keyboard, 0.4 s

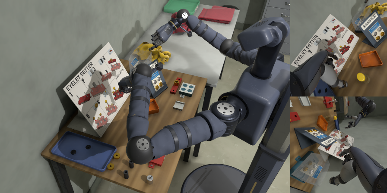R 48 785 1312, -68 70 22, -34 -4 -94, 56, tips 15 -1 124, 15 95 126, 6 44 74, -10 40 66, -22 39 60. L -61 814 919, 0 100 0, 62 0 -79, 55, tips 15 1 124, 15 -95 125, 6 -44 74, -10 -40 66, -21 -39 60. Base. Camera 1004, 0 67 75, 100 0 0

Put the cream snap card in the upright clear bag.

esc
